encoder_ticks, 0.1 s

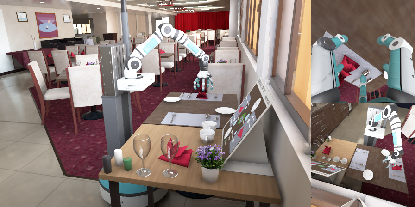R joints -34 42 89 1 49 -135, 557 334 137, -1 1 -100, -98 20 1, 121, tips 0 -70 147, 63 -21 146, 39 54 147, -40 55 147, -64 -21 146. Torso joints 674. Base. Camera 759 -1760 659, -28 91 -30, 96 28 -4
1666,2529,3059,2057,2604,510,121,0,-70,147,63,-21,146,39,54,147,-40,55,147,-64,-21,146,674,0,0,2048

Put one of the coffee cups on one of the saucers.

1719,2502,3109,2049,2585,512,113,0,-66,147,60,-19,146,37,52,147,-38,52,147,-60,-19,146,674,0,0,2048
